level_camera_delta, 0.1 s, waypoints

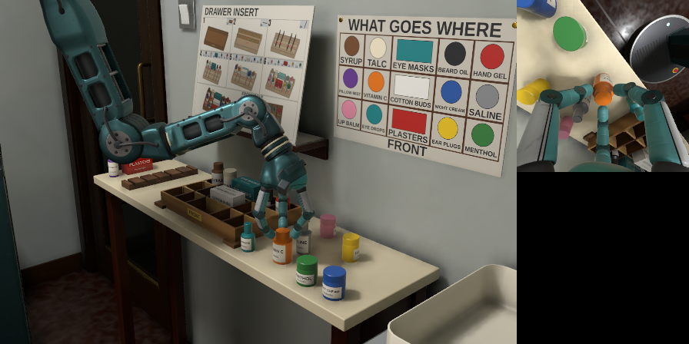R 45 443 1002, 0 100 0, -85 0 53, 37, tips 0 -26 152, 23 13 153, -23 13 152. Base. Camera 1335, 0 31 95, 100 1 0

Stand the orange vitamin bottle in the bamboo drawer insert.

R500505500501501499497t500503500i497499500m502499500 B500500500
